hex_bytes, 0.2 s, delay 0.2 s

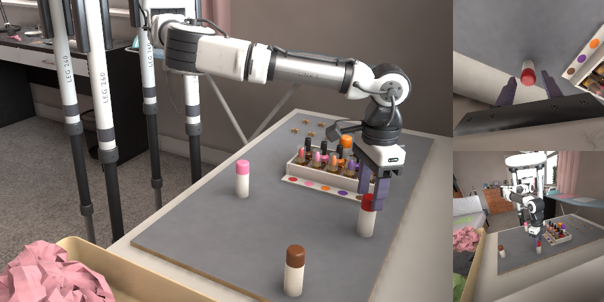R 281 439 720, 1 100 0, -15 0 99, 52. Base. Camera 540, 0 43 90, 100 0 0

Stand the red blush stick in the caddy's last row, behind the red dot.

8027FF81C800800800880800800800
